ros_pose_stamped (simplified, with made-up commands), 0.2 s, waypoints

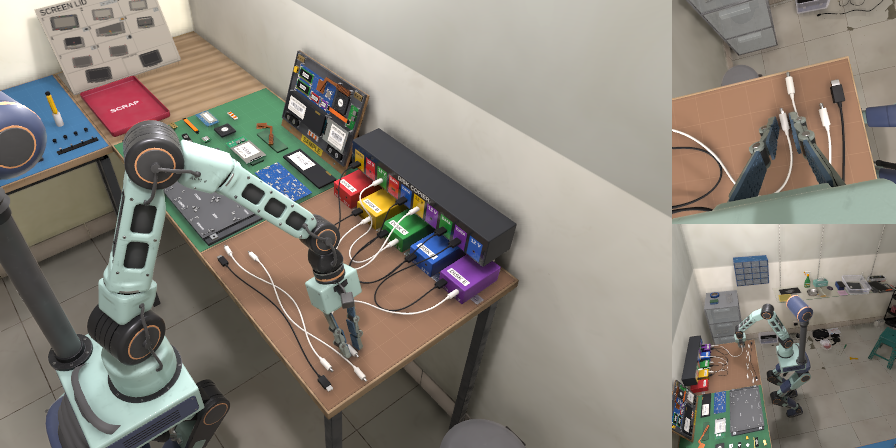R 416 -193 24, 2 -34 -94, -100 -5 0, 22. Base. Camera -32 -771 1082, 42 59 -69, 80 -59 -1
pose: {position: {x: 0.4164, y: -0.1930, z: 0.0240}, orientation: {x: 0.715, y: -0.677, z: 0.127, w: 0.119}}
gripper: {position: 0.0215}
base: {forward: 0.0000, left: 0.0000, turn_left: 0.000}

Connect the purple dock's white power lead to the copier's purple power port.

pose: {position: {x: 0.4164, y: -0.1930, z: 0.0230}, orientation: {x: 0.715, y: -0.677, z: 0.127, w: 0.119}}
gripper: {position: 0.0004}
